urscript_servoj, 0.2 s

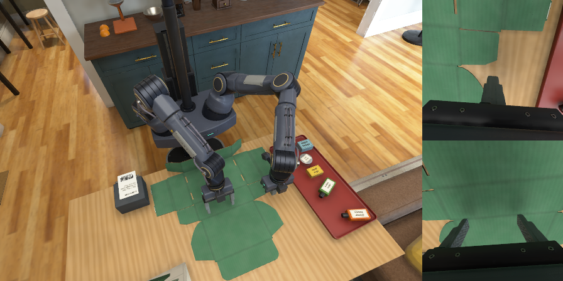R joints -28 52 -12 81 -22 42 34, 581 -38 40, 26 0 -97, 0 100 0, 90. L joints 15 59 43 64 -57 79 30, 607 181 50, 0 0 -100, 0 100 0, 0. Torso joints 426. Base. Camera 913 -138 901, -60 16 -78, 33 94 -6
servoj([-0.4870, 0.9059, -0.2059, 1.4207, -0.3848, 0.7274, 0.5959]) # right
rq_move(46) # right
servoj([0.2695, 1.0370, 0.7459, 1.1175, -0.9985, 1.3816, 0.5226]) # left
rq_move(255) # left
set_torso([0.426])
set_base([0.000, 0.000, 0.0000])

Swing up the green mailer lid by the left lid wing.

servoj([-0.4831, 0.9124, -0.2041, 1.4121, -0.3833, 0.7304, 0.5927]) # right
servoj([0.2672, 1.0437, 0.7446, 1.1071, -0.9991, 1.3840, 0.5186]) # left
rq_move(253) # left
set_base([0.023, -0.001, 0.0070])
